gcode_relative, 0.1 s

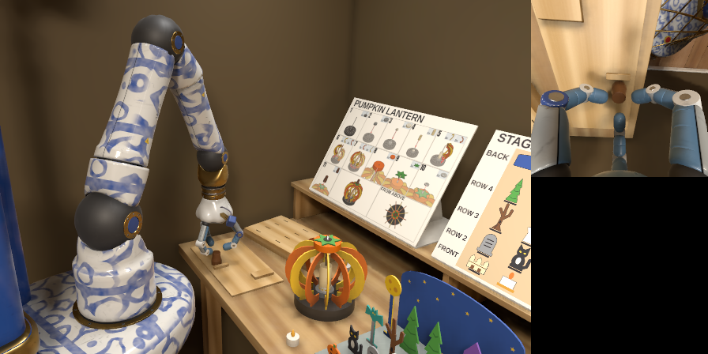R 404 95 47, 1 0 -100, -67 74 0, 36, tips 0 -26 133, 23 13 132, -22 13 133. Base. Camera -342 -685 616, 73 60 -33, 64 -77 1

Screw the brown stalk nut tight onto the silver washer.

G91 G1 X0.0 Y0.3 Z-6.3 A0.0 B0.0 C0.0 S35.9
